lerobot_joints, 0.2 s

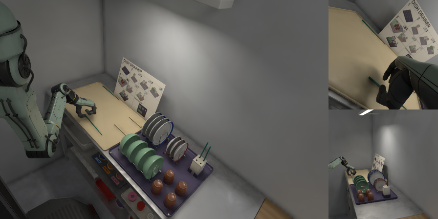R joints -57 2 101 -35 -88 48, 419 311 829, 0 -17 -98, 100 2 0, 7, tips 22 37 129, 24 75 131, 8 52 90, -13 48 80. Torso joints 704. Base. Camera 60 -622 1729, 59 51 -63, 74 -65 16
{"j1.pos": -56.7, "j2.pos": 2.3, "j3.pos": 101.5, "j4.pos": -35.1, "j5.pos": -88.1, "j6.pos": 48.2, "grip.pos": 6, "thumb_x.pos": 22.2, "thumb_y.pos": 37.4, "thumb_z.pos": 129.0, "index_x.pos": 23.9, "index_y.pos": 74.7, "index_z.pos": 130.8, "middle_x.pos": 8.0, "middle_y.pos": 52.5, "middle_z.pos": 89.8, "ring_x.pos": -13.3, "ring_y.pos": 48.4, "ring_z.pos": 79.9, "t1.pos": 704.2, "forward.pos": 0.0, "left.pos": 0.0, "turn_left.pos": 0.0}

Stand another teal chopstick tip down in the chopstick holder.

{"j1.pos": -56.7, "j2.pos": 2.2, "j3.pos": 101.7, "j4.pos": -35.0, "j5.pos": -87.9, "j6.pos": 47.9, "grip.pos": 6, "thumb_x.pos": 22.1, "thumb_y.pos": 37.6, "thumb_z.pos": 128.9, "index_x.pos": 23.5, "index_y.pos": 74.1, "index_z.pos": 130.0, "middle_x.pos": 7.3, "middle_y.pos": 52.5, "middle_z.pos": 89.5, "ring_x.pos": -12.8, "ring_y.pos": 48.4, "ring_z.pos": 79.9, "t1.pos": 704.2, "forward.pos": 0.0, "left.pos": 0.0, "turn_left.pos": 0.0}
